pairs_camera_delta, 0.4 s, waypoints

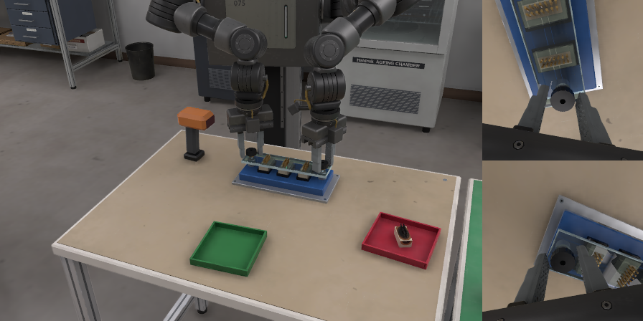R 26 -24 1353, 5 86 51, 98 -14 14, 37. L 204 8 1281, 5 86 51, 75 -37 55, 36. Camera 744, -5 -86 -51

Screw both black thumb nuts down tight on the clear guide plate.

R: position x=+0 y=+0 z=+0 rotation rx=-2.1 ry=-38.0 rz=-22.7 | L: position x=+0 y=+1 z=+0 rotation rx=-2.1 ry=-38.0 rz=-22.7
